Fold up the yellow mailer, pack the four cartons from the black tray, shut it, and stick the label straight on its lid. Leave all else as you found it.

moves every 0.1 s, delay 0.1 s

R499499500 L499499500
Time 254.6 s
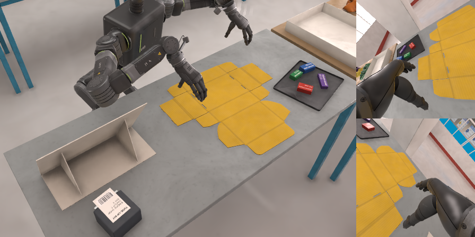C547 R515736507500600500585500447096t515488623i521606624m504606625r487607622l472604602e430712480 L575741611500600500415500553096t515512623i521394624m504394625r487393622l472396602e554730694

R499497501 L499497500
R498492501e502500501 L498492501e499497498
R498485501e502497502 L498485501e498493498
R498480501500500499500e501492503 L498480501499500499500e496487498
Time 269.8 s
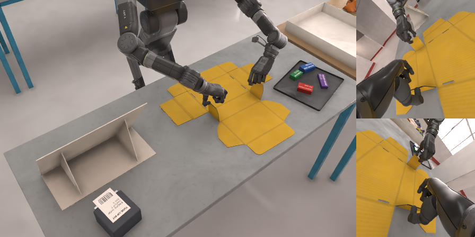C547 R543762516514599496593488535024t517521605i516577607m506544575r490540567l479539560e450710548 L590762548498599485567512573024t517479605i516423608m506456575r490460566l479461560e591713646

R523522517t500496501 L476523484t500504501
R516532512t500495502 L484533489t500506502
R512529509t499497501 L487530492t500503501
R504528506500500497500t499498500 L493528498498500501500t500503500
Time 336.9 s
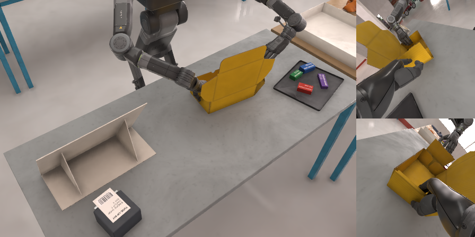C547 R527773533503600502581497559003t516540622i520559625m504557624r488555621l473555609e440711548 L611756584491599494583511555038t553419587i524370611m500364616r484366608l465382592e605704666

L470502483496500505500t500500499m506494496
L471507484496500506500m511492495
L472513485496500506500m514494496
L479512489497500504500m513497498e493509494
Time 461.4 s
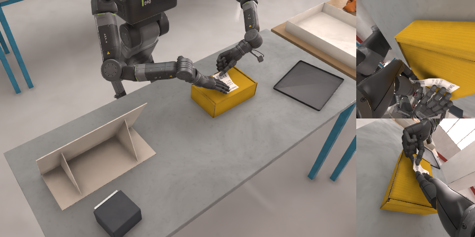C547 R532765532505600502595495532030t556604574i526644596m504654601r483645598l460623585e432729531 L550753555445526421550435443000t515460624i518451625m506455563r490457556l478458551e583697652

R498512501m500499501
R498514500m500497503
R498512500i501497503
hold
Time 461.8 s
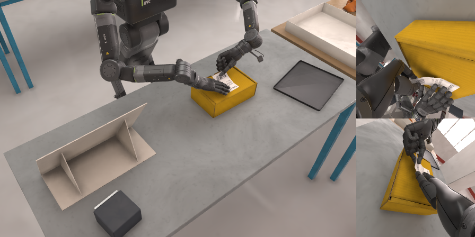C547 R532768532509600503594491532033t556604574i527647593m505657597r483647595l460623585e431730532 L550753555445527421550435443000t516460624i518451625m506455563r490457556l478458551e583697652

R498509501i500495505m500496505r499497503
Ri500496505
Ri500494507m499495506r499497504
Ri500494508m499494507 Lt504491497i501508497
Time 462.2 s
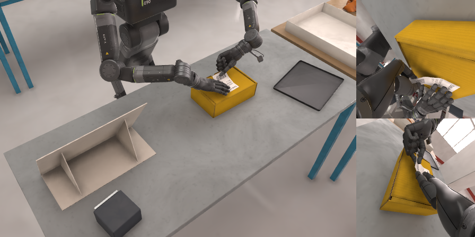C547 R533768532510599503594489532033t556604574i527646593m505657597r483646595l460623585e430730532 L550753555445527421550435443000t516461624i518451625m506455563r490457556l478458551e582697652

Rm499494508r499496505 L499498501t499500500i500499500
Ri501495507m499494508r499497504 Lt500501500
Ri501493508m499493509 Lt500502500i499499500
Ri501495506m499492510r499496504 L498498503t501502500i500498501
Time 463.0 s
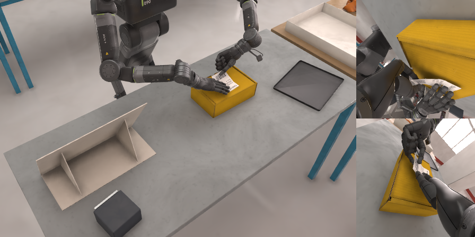C547 R533767532512599503594488532031t556604574i528644596m506654601r483644599l460623585e430730532 L549753556446526420550434444002t516468624i518445625m506456565r490458558l478459552e583697653

Ri499494506m496491509r498499501 L494499509t500499500i497488499l500501503
Ri499495505m494492508r499497503 L492497511t500498500i497492501m500501503l500500503
Ri499496503m494490509r500497503 L491496513i500502501m500500502r500500502l500500502
Ri499497503m493492507r501499502 L489494515i501506501m500500502r500500502
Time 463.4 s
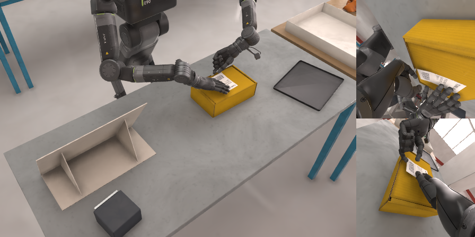C547 R533767533512599503594488533029t556604574i527642599m507654601r480643599l460623585e430730532 L547752560445526421550434444008t515468624i515432625m506458571r490460563l478460557e583696656

Rm493491507r502498502 L487492517m500499502r500500502
Ri499497503m493494505r502500501 L486484519r500500502l501500501
Ri500498502m493494505r502500500 L485472519
Rm493493506 L489471514m500500501
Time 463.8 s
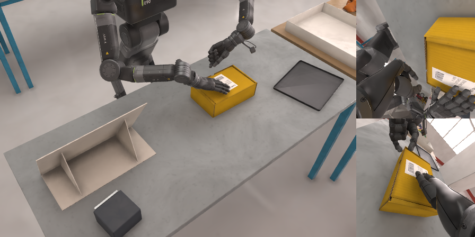C547 R533768533511599502594489533030t556604574i527642598m506655599r481645598l460623585e430730532 L541747568445526420550434444005t515468624i516438625m506457573r490460565l478460558e583693664

Rm493493506r503499501 L494484506l500501501
L499496500
Rm494492508
Rm495491509r503498503
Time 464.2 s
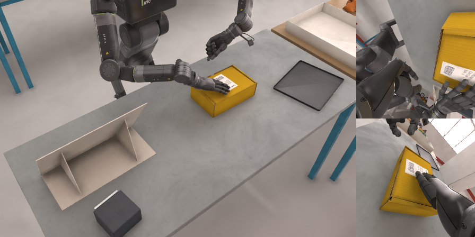C547 R533768533510599502594489533031t556604574i527643596m504656597r482646596l460623585e430730532 L539741571445526420550434444005t515467624i516438625m506457574r490460566l478461559e584690668

Ri499496505m495491510
hold
Rm496490511 L500500499
Ri498496504r502498502 L501500498
Rm496490511
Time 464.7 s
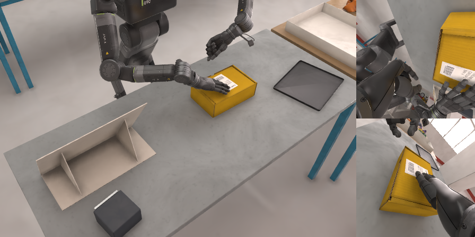C547 R533768533511599502594489533030t556604574i527643597m503655598r482646597l460623585e430730532 L539741571445526421550435444005t515467624i516438625m506457574r490460566l478461560e584690668

Rm496490512r503498502
hold
Rm497489512r503498503
R497508498m497487513 L501499500t500504500i499497500
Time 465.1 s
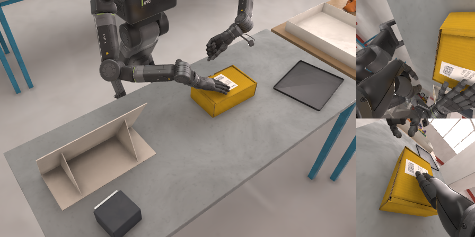C547 R533768533511599502594489533030t556604574i527643597m503656599r483645597l460623585e430730532 L539742570445526421550435444005t515467624i516438625m506457574r490460566l478461560e584690668

R499500500m497487514r502497503 L509493506t500510500i499491500
R502493501m497487514 L517487512t499515500i499486500
R507491503r501498502 L521483515t500517500i500483500
R510494504i501502498m498489510r498501498 L520483515t500514500i500486500
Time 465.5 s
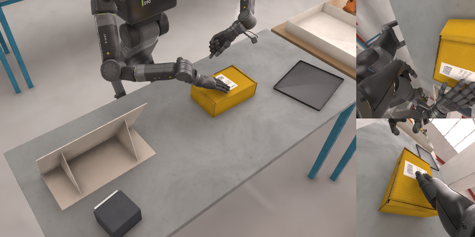C547 R534765533509600502594491533026t556604574i526640600m503650606r485642600l460623585e431730532 L544738574445526421550435444023t515479624i515427625m506457574r490460566l478461560e584688671

R508502503i501504497m498491507r498502497 L521482515
R503509501i501503497m500494505 L521482515
R499513500m500496504 L521482515
R497515501m500496504 L521483515
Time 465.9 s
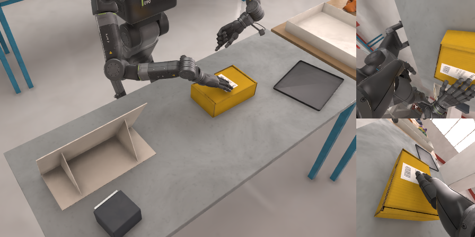C547 R537764534509600502594491532026t556604574i526643598m502647609r483644597l460623585e435729532 L553731580445526421550434444039t515490624i515416625m506457574r490460566l478461560e583684678

R492513508m501495504 L521483515
R487511515m501495505 L520484514
R484508520m503495505 L513490509
R483506522m507494507 L504495504
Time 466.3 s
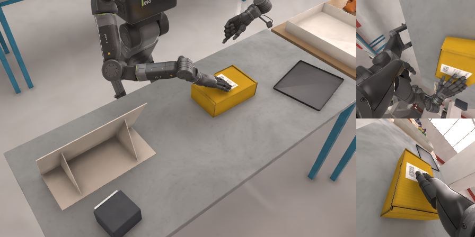C547 R534767537509600502595491531030t556604574i527643597m497654601r483644597l460623585e432731533 L562725586445526421550435444039t515491624i515416625m506457574r490460566l478461560e582680683

R482505522m508493508
R481505522m509492509r500501500
R481505521m507491509
R482504522m507491510r500499501
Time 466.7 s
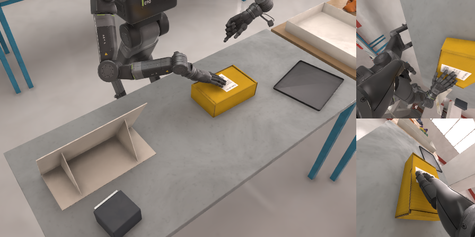C547 R528767546508600502595492531031t556604574i527643597m501655599r483646596l460623585e427733535 L562724586445526421550435444039t515491624i515416625m506457574r490460566l478461560e582679684

R482504521m508490510r500499501
R483502520m508490510
R487488514m507490511
R491473506m506490510
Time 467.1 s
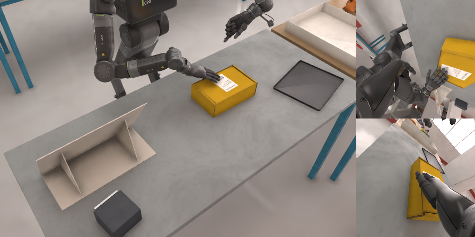C547 R523767554508600502595492531029t556604574i527643597m505653601r483645597l460623585e421735538 L562724586445526421550435444039t515491624i515416625m506457574r490460566l478461560e582679684

R488464496m503492507
R481465488500501501500m497504496e492490488
R471471481m495508493e478489488
R464476476500501500500m496507493
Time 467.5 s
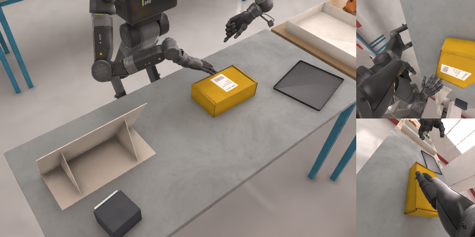C547 R517754552506600501595494531027t556604574i527643597m508648608r483645597l460623585e420732534 L562724586445526421550435444039t515491624i515416625m506457574r490460566l478461560e582679684

R461480474500501499500m498504496
R461481475501502499500
R462481475
R462480474501501500500
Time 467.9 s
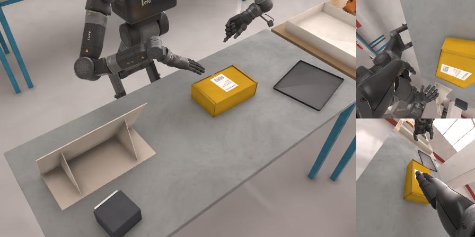C547 R501745541507600502596492529030t556604574i527643597m505654602r483645597l460623585e405726529 L562724586445526421550435444039t515491624i515416625m506457574r490460566l478461560e582679684

R462481474501502499500
R464482476
R477489485
hold
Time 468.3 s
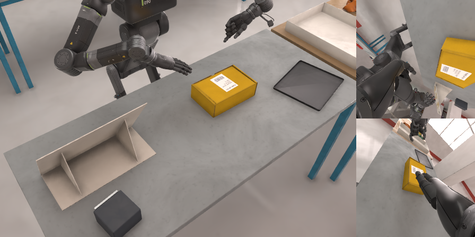C547 R486738532509600502596491527030t556604574i527643597m505654602r483645597l460623585e388716527 L562724586445526421550435444039t515491624i515416625m506457574r490460566l478461560e582679684

hold
hold
R500499500
hold
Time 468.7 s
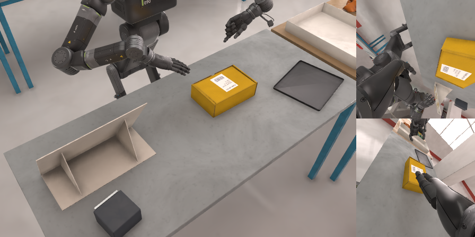C547 R486737531508600502596491527030t556604574i527643597m505654602r483645597l460623585e386714526 L562724586445526421550435444039t515491624i515416625m506457574r490460566l478461560e582679684

hold
hold
hold
hold
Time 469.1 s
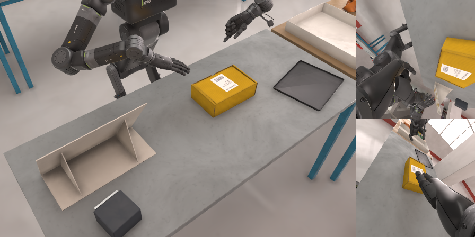C547 R486737531508600502596491527030t556604574i527643597m505654602r483645597l460623585e386714526 L562724586445526421550435444039t515491624i515416625m506457574r490460566l478461560e582679684

hold
hold
hold
hold
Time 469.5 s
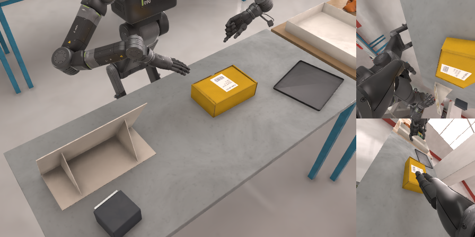C547 R486737531508600502596491527030t556604574i527643597m505654602r483645597l460623585e386714526 L562724586445526421550435444039t515491624i515416625m506457574r490460566l478461560e582679684

done
